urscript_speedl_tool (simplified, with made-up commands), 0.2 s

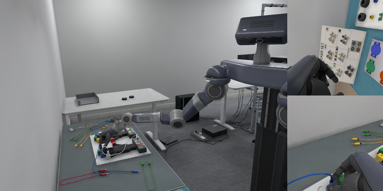R -277 617 1151, -28 84 -46, -86 0 52, 0, tips 14 37 125, 16 59 127, 6 45 63, -10 44 56, -22 42 51. L 358 375 352, 1 77 -64, 100 0 2, 12, tips 15 -28 124, 15 -66 126, 7 -43 74, -10 -40 66, -21 -39 60. Base. Camera 1451, -1 25 97, 100 4 0

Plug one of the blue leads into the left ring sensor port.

right: speedl(in_tool([0.001, -0.001, 0.003, 0.00, 0.00, 0.00]), a=5)
right: rq_move(252)
right: set_thumb([-0.004, -0.040, 0.010])
right: set_index([-0.005, 0.038, 0.010])
right: set_middle([0.000, 0.000, 0.000])
right: set_ring([0.000, 0.000, 0.000])
right: set_little([0.000, 0.000, 0.000])
left: speedl(in_tool([0.000, 0.000, 0.000, 0.00, 0.00, 0.00]), a=5)
left: rq_move(223)
left: set_thumb([0.000, 0.000, 0.000])
left: set_index([0.000, 0.000, 0.000])
left: set_middle([0.000, 0.000, 0.000])
left: set_ring([0.000, 0.000, 0.000])
left: set_little([0.000, 0.000, 0.000])
set_base([0.000, 0.000, 0.00])
